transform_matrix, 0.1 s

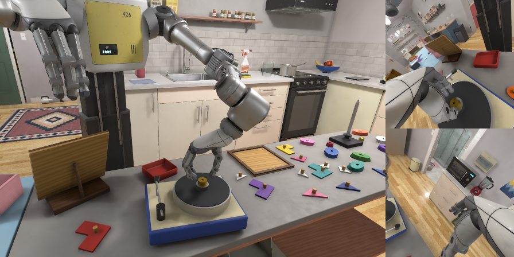R 608 -321 423, 0 0 -100, 100 0 0, 104, tips 9 -10 133, 25 112 135, 7 113 135, -11 113 131. L 649 -15 140, 0 -1 -100, 64 77 -1, 36, tips 14 -25 134, 25 -77 135, 6 -77 135, -11 -78 131. Camera 1049 -419 504, -69 62 -37, 66 75 3
right matrix: 0.002 1.000 -0.001 0.608 1.000 -0.002 -0.001 -0.321 -0.001 -0.001 -1.000 0.423; gripper: 0.104; thumb: 0.009 -0.010 0.133; index: 0.025 0.112 0.135; middle: 0.007 0.113 0.135; ring: -0.011 0.113 0.131
left matrix: -0.768 0.640 -0.005 0.649 0.640 0.768 -0.005 -0.015 0.000 -0.007 -1.000 0.140; gripper: 0.036; thumb: 0.014 -0.025 0.134; index: 0.025 -0.077 0.135; middle: 0.006 -0.077 0.135; ring: -0.011 -0.078 0.131

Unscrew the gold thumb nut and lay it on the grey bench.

right matrix: 0.001 1.000 0.000 0.608 1.000 -0.001 -0.001 -0.321 -0.001 0.000 -1.000 0.423
left matrix: -0.768 0.640 -0.002 0.650 0.640 0.768 -0.005 -0.016 -0.001 -0.005 -1.000 0.128; ring: -0.011 -0.077 0.131
